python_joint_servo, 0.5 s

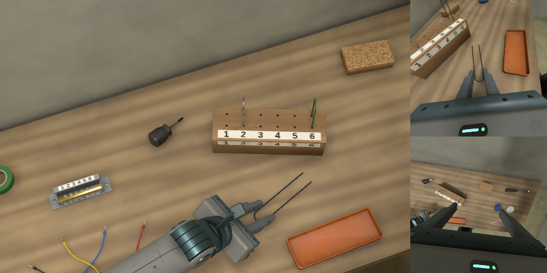R joints 102 24 -71 82 -81 115 -117, 633 -131 435, 0 0 -100, 0 -100 0, 128. L joints 56 68 -100 131 47 -24 5, 413 171 17, 25 -66 -71, -93 -36 0, 29. Torso joints 784. Camera 12 387 1381, 40 -11 -91, -32 -95 -3
right.servo_j([1.787, 0.413, -1.236, 1.435, -1.414, 2.009, -2.048])
right.gripper.move(0.128)
left.servo_j([0.980, 1.190, -1.746, 2.285, 0.820, -0.416, 0.096])
left.gripper.move(0.029)
torso.move(0.784)

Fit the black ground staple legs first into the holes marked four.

left.servo_j([1.101, 1.230, -1.668, 2.416, 1.000, -0.613, 0.270])
left.gripper.move(0.024)
